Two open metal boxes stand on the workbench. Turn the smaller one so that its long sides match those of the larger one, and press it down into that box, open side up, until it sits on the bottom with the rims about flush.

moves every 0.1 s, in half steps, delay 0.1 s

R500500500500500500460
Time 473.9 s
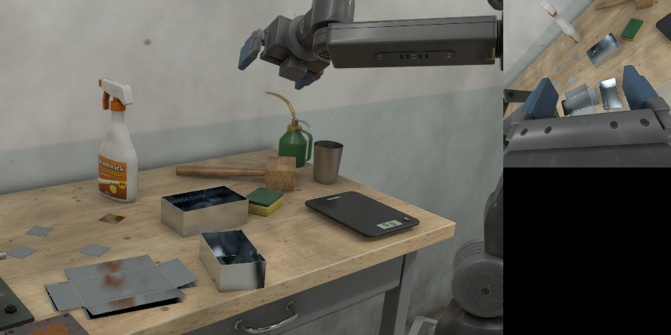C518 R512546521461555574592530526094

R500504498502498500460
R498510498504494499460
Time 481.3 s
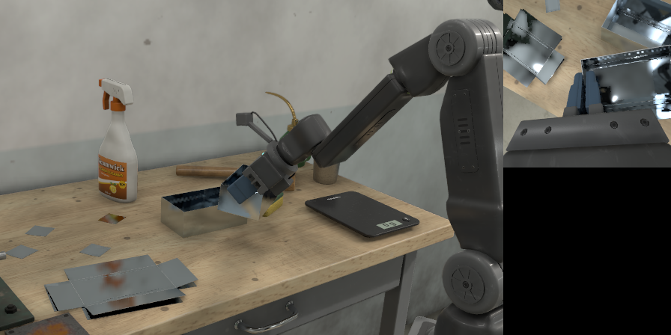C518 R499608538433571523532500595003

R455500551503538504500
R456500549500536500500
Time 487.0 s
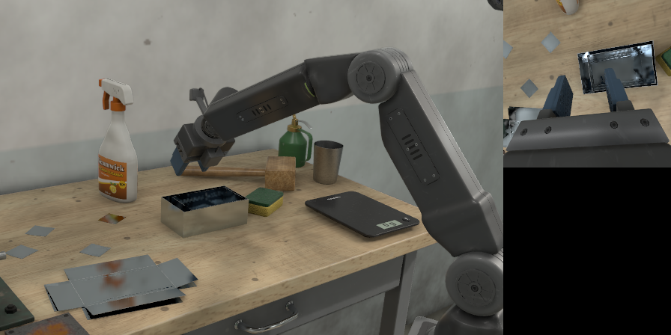C518 R476604563462577552581500559050

hold
hold
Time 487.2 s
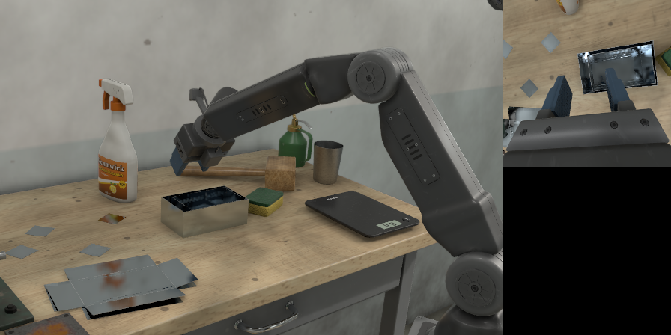C518 R476604563462577552581500559050

hold
hold
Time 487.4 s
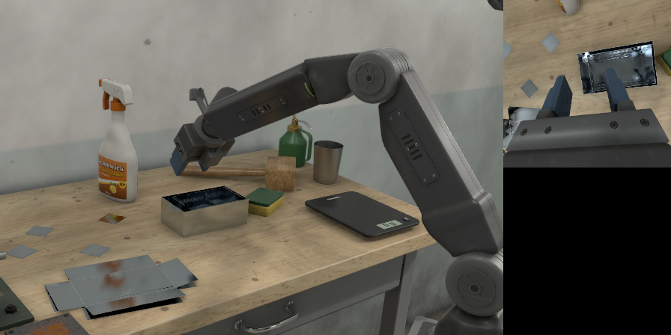C518 R476604563462577552581500559050

hold
hold
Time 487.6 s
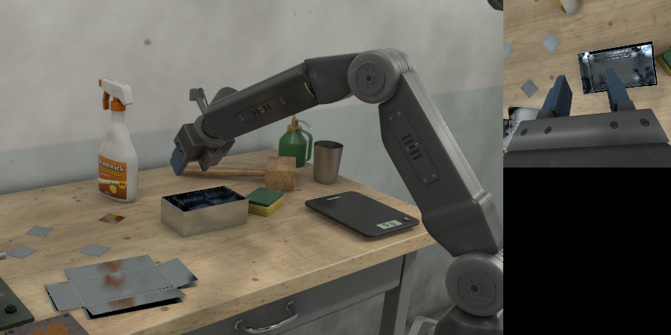C518 R476604563462577552581500559050

hold
hold
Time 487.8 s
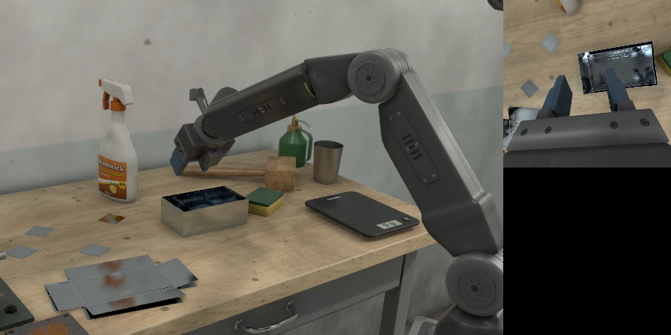C518 R476604563462577552581500559050

done
